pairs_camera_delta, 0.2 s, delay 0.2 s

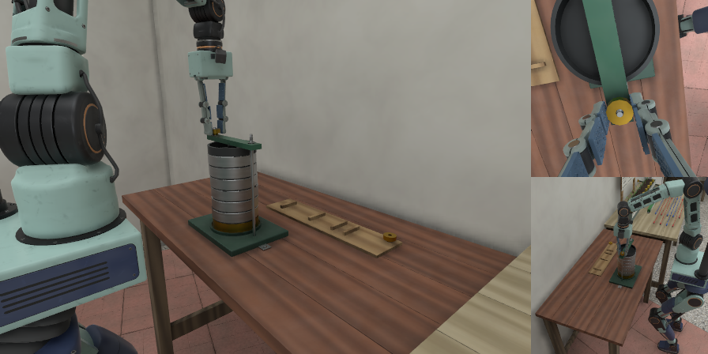R -133 -134 865, 2 96 28, -75 20 -63, 28. Base. Camera 373, -2 -96 -27

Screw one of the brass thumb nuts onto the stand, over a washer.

position x=-3 y=+0 z=+0 rotation rx=+1.1 ry=+41.7 rz=+12.0 grip=-28 | base forward=+0 left=+0 turn_left=+0.0
